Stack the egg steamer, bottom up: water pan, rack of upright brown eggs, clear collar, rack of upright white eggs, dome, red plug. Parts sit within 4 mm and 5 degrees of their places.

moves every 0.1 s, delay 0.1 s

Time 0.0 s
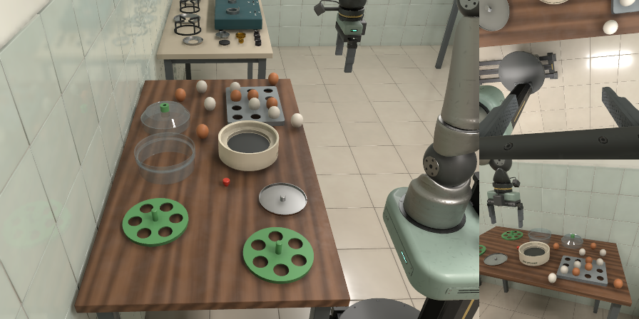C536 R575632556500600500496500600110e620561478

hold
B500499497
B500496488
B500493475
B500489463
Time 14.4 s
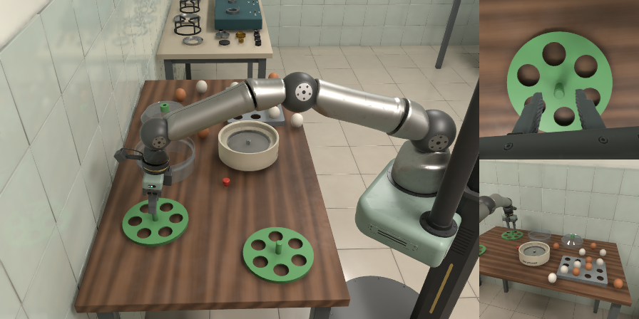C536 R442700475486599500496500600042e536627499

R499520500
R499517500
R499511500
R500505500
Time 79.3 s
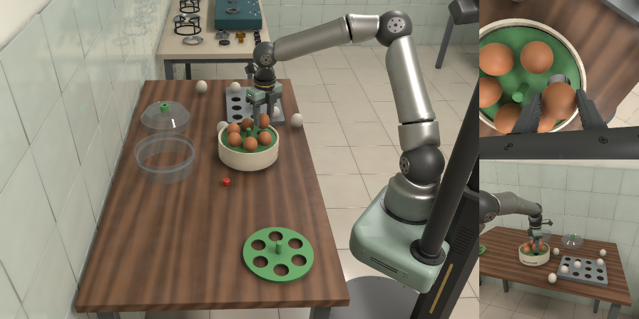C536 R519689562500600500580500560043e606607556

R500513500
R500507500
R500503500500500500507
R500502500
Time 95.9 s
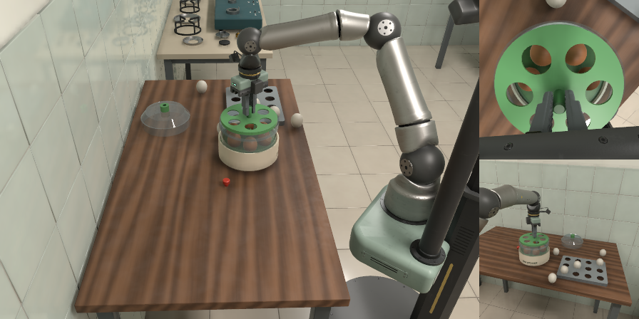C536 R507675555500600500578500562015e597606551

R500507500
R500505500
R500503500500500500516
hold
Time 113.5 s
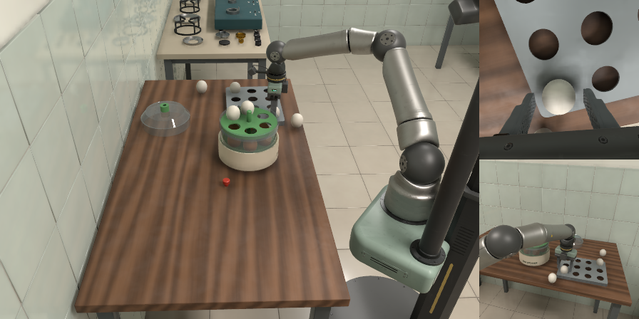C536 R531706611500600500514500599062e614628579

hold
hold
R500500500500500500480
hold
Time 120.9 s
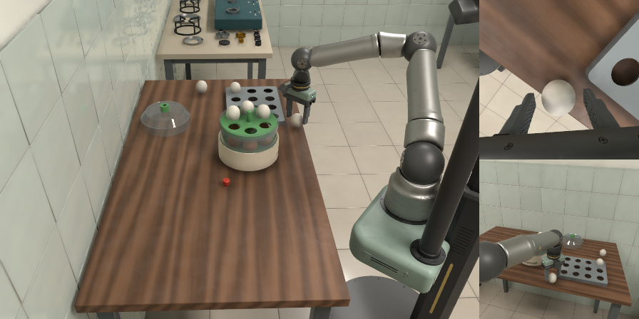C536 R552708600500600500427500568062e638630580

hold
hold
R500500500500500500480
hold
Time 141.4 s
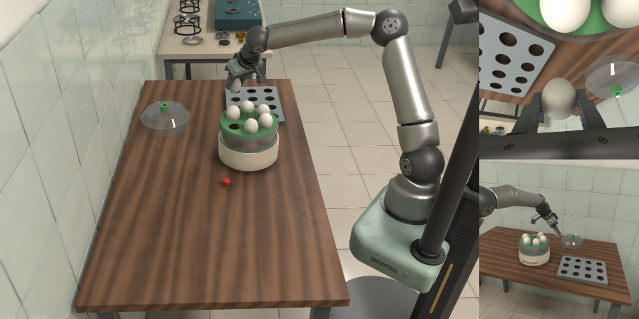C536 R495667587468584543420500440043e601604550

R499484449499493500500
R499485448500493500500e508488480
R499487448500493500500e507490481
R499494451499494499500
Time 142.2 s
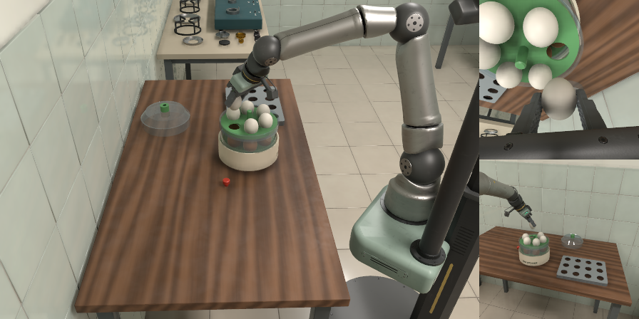C536 R495660548461585537432500427043e606594532

hold
hold
R500500500
R500502500
R500513500
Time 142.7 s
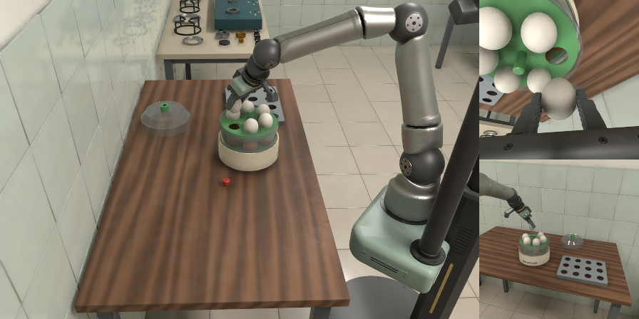C536 R495662548461585536432500427043e606594532

R500525500
R500531500
R501529500
R501522500
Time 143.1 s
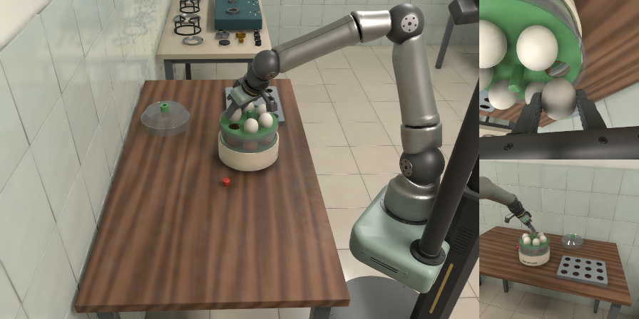C536 R495670548461585536432500427043e604595534

R500514500
R500506500
R500503500500500500508
hold
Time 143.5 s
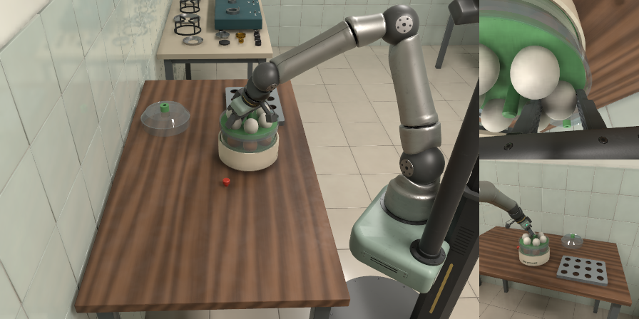C536 R495679547461585536432500427043e602596535

hold
hold
R500492500
R500483500
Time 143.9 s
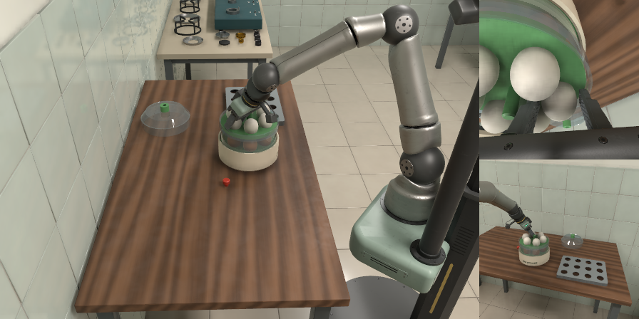C536 R495679548461585536432500427051e602596535

R499473501
R495469505500500500503e505499501
R483478516501500502500e494507512
R471491528503500503500
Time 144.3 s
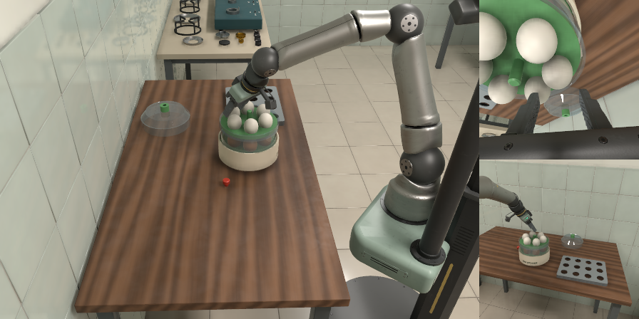C536 R494668548461585536432500427051e604595534

R463503534504500504500
R462509535504500505500
R461514536505500505500
R461517536505500505500
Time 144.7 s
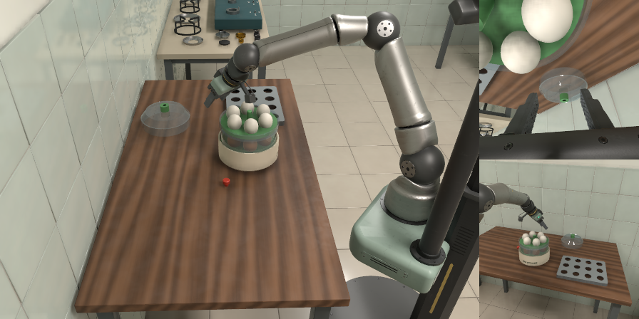C536 R477668564456580541432500427054e593603543

R461518536505499505500e470528519
R462518536505499505500e470530517
R462519536505500505500e470532513
R461519535505500505500e469533510
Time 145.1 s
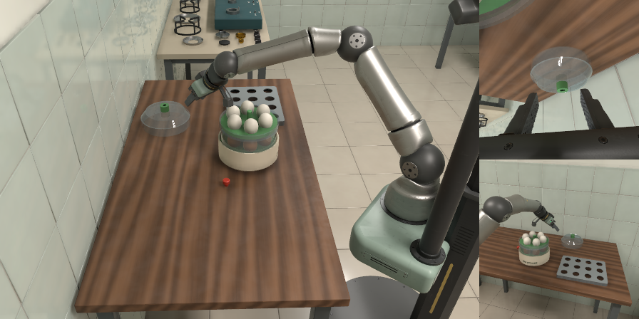C536 R462675577451575545432500427054e579615550

R461519536505500506500e469536509
R462518535506500506500e469539506
R464518534505500505500
R466516530504500504500
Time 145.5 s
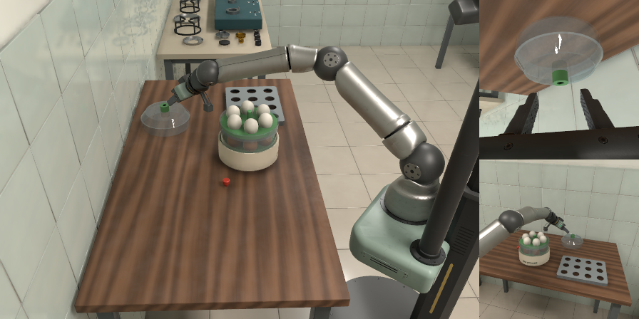C536 R445683593446567550432500427054e565631554

R475512523503500503500
R484508514
R492503507
hold
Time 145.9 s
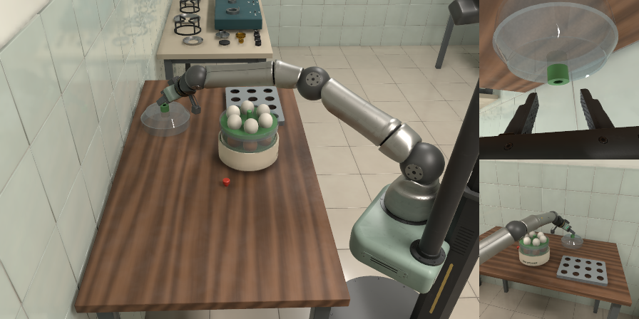C536 R433689603444563553432500427054e555647552

hold
hold
R499504501
R497508503
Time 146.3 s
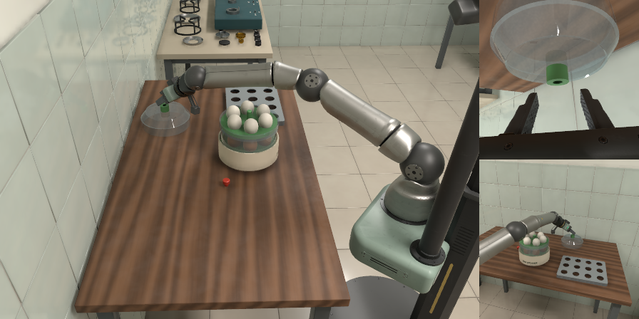C536 R432689603443563553432500427054e554648552

R494515505
R493519506
R495516505
R497510503
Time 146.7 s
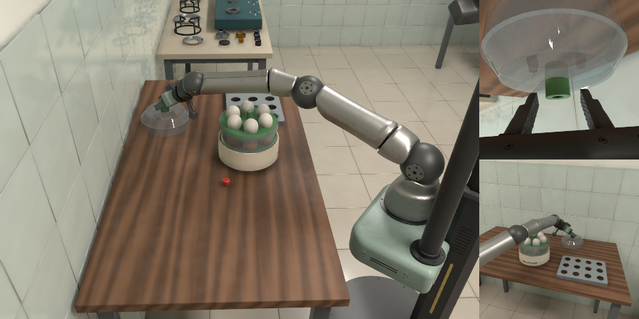C536 R430695605443563553432500427054e551654552

R499504502
hold
hold
R500500500500500500475
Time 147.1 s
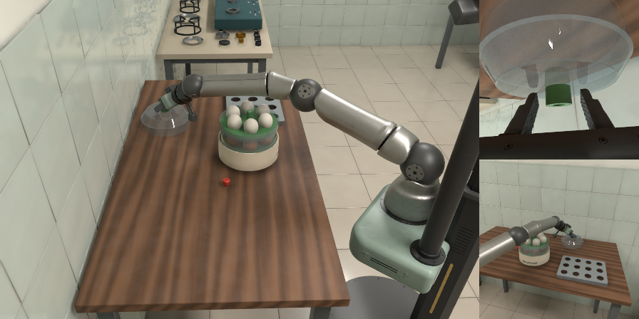C536 R430698606443563553432500427054e550656551

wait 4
R500500500500500500497
hold
hold
R500493500
R500483500
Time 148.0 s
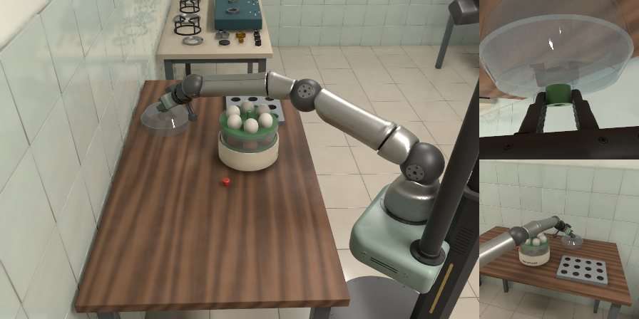C536 R430698606443563553432500427032e550656551

R502468499
R504457497500501500500
R509451494500502500500
R514451490500502501500e514468501
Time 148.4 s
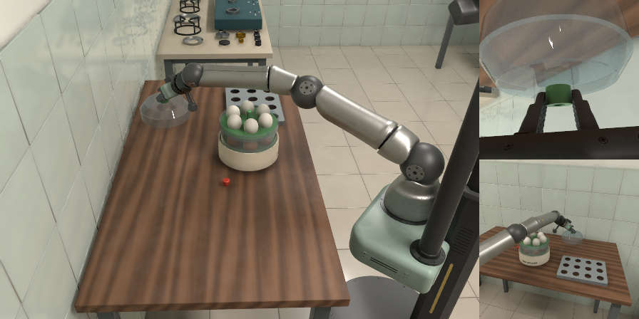C536 R430685605444563553431500427032e550652549

R520453487500502500500e523463504
R525457483500503500500
R530463479
R535469477500502500500
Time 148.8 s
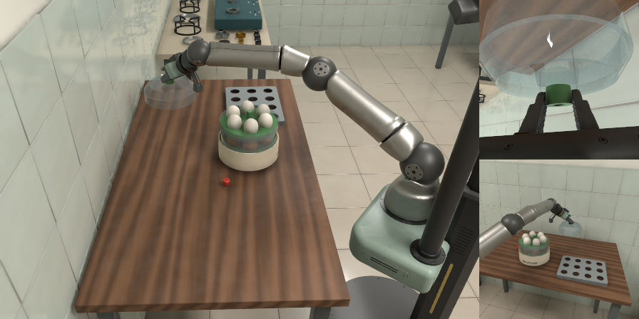C536 R439665600445563555429500430032e560635550

R538475475500503500500
R540480472500503500500
R541485471e539463487
R542488471499502499500e539466484
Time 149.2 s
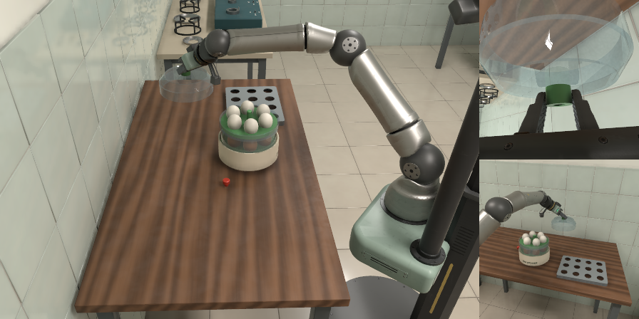C536 R456653589447562558426500433032e577615547

R543490471499503499500e537468479
R543491470500503500500
R543492470500503500500
R543492470
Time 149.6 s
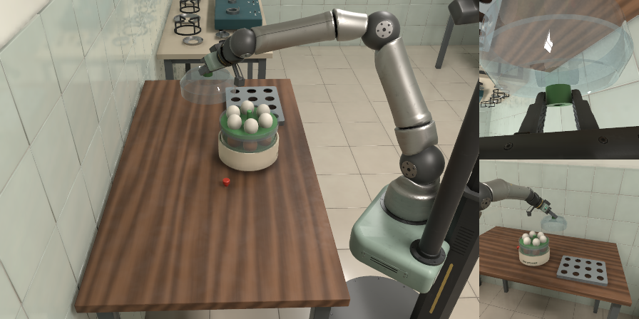C536 R475648577449562560424500435032e594600538

R543494470499502500500
R543497470499503500500
R540504471
R536509475500502499500
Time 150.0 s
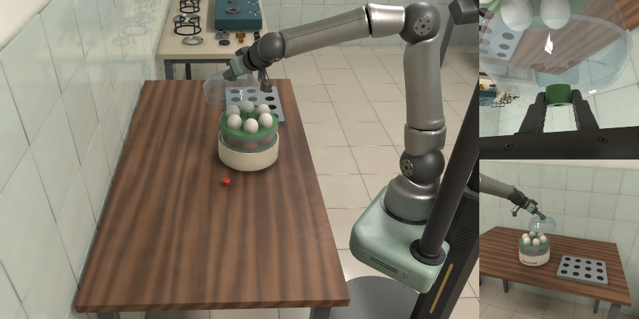C536 R492646565451563561422500438032e611589518

R523512484
R510513492
R503509498
hold
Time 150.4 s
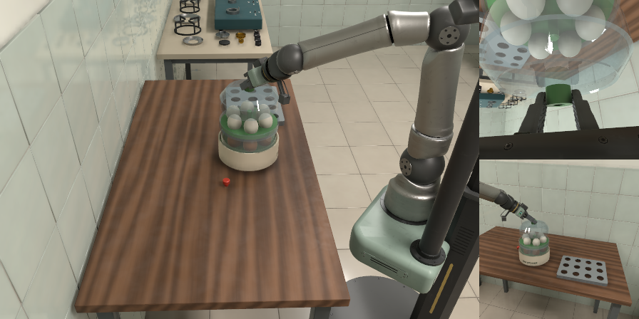C536 R506651557453563562420500440032e618587503

hold
hold
R500509501
R500519501
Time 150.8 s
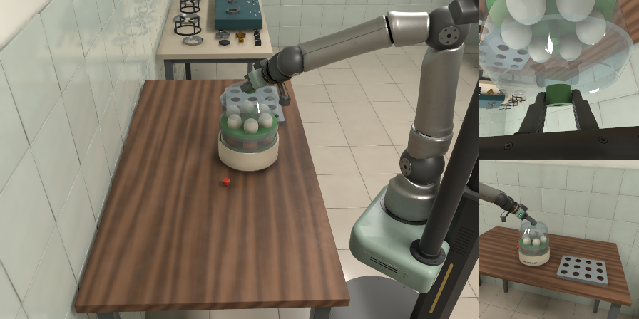C536 R506652556453563562420500440032e618587503

R500523501
R500522499
R500516499
R500509500
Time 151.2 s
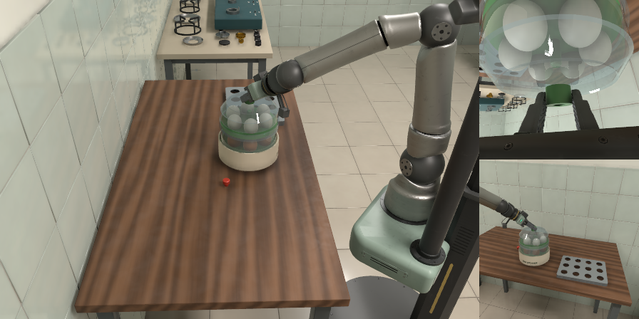C536 R506662557453563562420500439032e615587509

R500504500
R500503500500500500517
hold
hold
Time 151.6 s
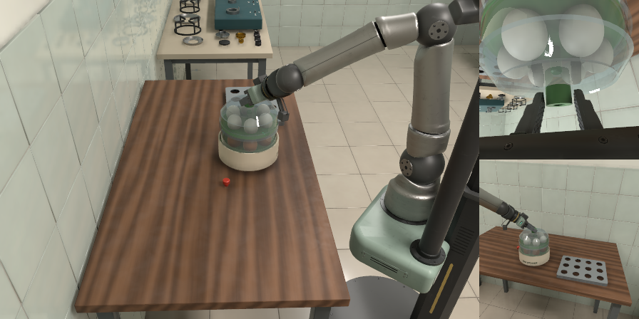C536 R506664557453563562420500439049e614588511

hold
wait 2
R500493500
R500484500
R498473495498501499500
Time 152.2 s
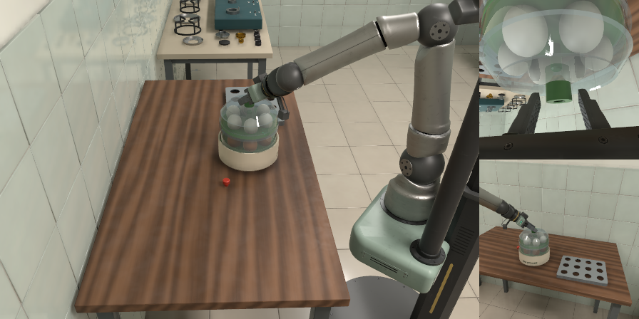C536 R506662557453563562420500439049e615587510

R494467489495502497494
R488477476491502494500e494502515
R482493464487502491500
R482506464487503491500
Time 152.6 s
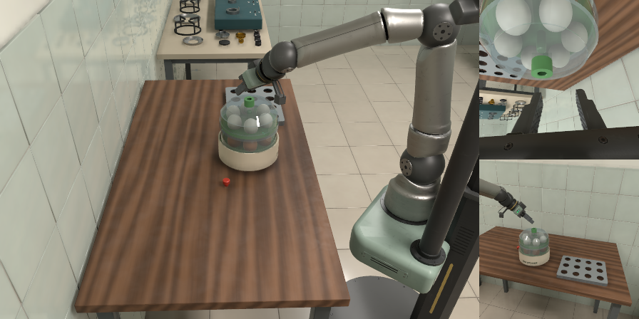C536 R502651549459572556419500442043e615587509

R484513467489503493500
R486515472491502494500
R488517475491502494500
R487526473488503493500
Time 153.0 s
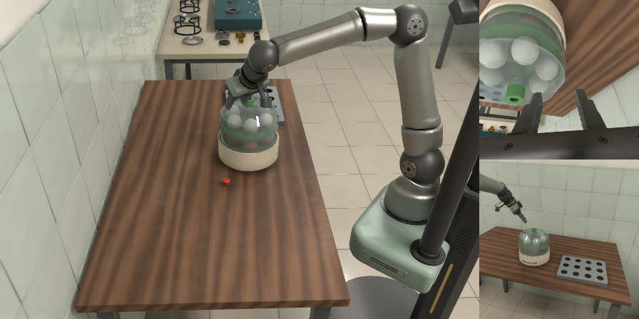C536 R496656534470584545417500445043e603592524

R486536470486503492500
R488544472485503491500
R491547476484504491500
R494549482484504492500
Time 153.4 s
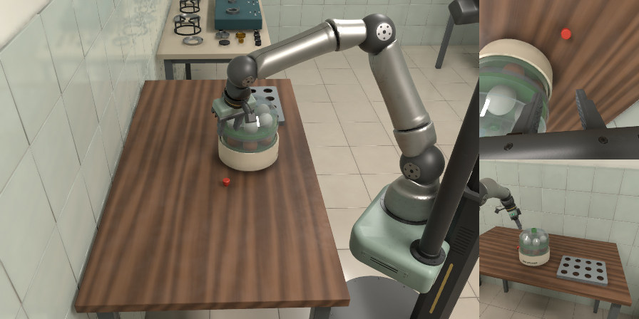C536 R491673522485595527414500449043e587601532

R496551486484503492500e474528525
R499548489485503493500e478529525
R499545493487503494500e482527521
R500533496492501497500e488519514
